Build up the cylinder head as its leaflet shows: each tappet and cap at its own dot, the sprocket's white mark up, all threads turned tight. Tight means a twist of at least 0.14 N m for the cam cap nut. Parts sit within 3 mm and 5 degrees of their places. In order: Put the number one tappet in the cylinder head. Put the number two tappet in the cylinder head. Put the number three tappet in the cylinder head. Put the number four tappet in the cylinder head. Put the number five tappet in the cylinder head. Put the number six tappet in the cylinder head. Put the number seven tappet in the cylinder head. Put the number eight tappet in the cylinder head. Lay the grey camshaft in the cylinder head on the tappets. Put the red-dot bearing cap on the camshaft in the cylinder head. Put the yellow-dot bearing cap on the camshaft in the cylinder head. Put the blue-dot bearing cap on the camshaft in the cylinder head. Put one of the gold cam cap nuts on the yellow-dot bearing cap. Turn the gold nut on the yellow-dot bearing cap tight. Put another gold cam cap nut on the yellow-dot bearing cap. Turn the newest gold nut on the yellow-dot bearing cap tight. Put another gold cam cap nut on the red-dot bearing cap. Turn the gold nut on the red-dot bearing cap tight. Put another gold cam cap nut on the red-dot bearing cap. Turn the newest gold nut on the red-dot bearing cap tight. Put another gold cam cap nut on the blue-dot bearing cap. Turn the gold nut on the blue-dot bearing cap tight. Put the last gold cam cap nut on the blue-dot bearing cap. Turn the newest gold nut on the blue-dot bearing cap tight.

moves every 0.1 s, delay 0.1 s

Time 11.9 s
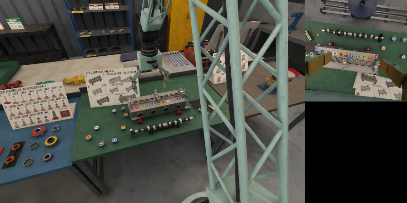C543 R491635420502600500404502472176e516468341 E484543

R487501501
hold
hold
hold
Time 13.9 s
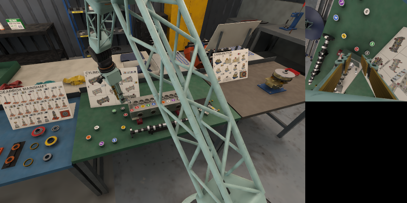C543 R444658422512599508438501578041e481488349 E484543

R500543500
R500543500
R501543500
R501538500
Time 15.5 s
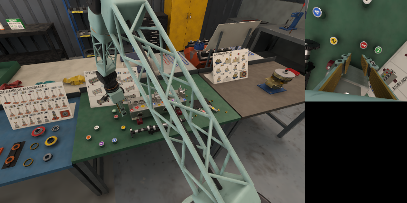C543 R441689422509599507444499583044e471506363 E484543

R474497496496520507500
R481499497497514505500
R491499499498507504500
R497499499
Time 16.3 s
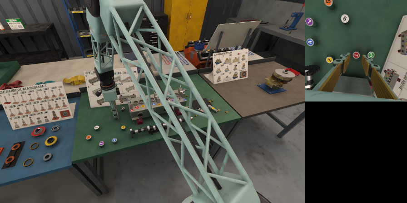C543 R430688420500600500471500596048e470508363 E484543

R497521500
R499517500500500500472
R499510500
hold
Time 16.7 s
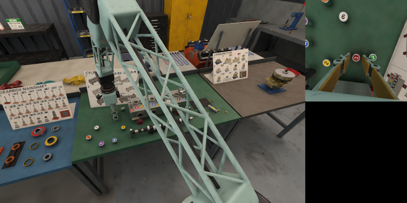C543 R429696420500600500471500596048e467513366 E484543

hold
hold
hold
hold
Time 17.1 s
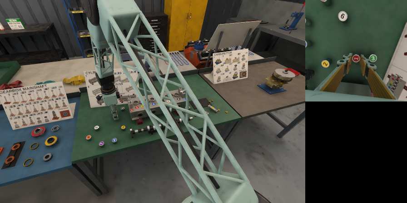C543 R429696420500600500471500596031e467514366 E484543

hold
R501499500
R501491500
R500479500
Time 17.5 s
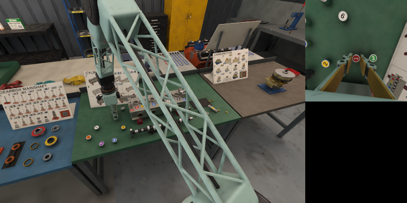C543 R429696420500600500471500596030e467514366 E484543

R500461500
R501448500
R505439501
R509437503
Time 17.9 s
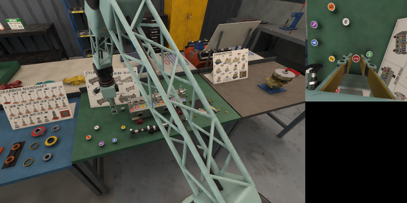C543 R429678420499600501471499596030e472503360 E484543

R514437505
R520439506
R529444509
R539452511
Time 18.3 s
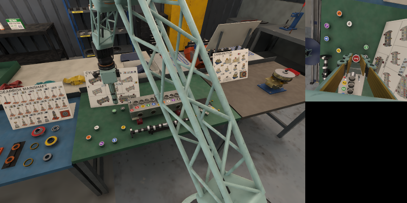C543 R438649422499600501471499596030e486484349 E484543

R550468515
R557486516
R554508516
R544524513
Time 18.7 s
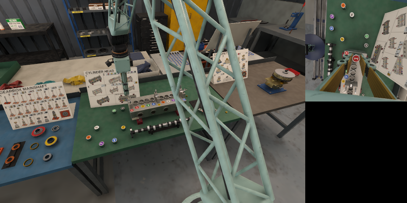C543 R457641428498600500471499596030e497478348 E484543

R527536508
R513540504
R504536501
R501526500
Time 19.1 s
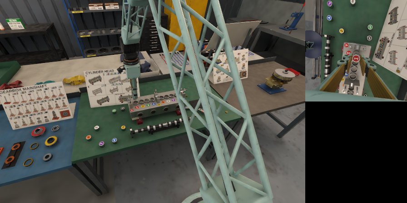C543 R468655430499600499471501596030e502483356 E484543

R500512500
R500504500
hold
hold
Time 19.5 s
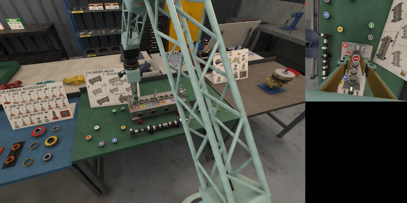C543 R468660430500600500471500596030e500487359 E484543

R500506500
R500512500
R499515500
R500513500
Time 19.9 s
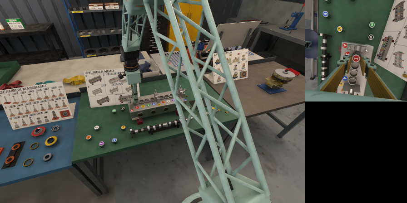C543 R468664430500600500471500596030e499488361 E484543

R500508500
hold
hold
hold
